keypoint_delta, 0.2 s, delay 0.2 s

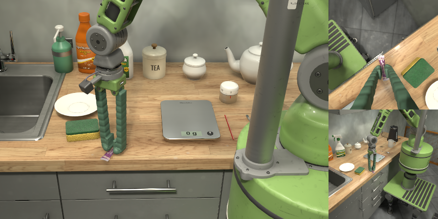R -126 686 918, 1 100 1, -90 0 44, 11. Camera 707, 1 53 85, 100 -2 0

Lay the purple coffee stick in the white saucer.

R473501481505500507491500491
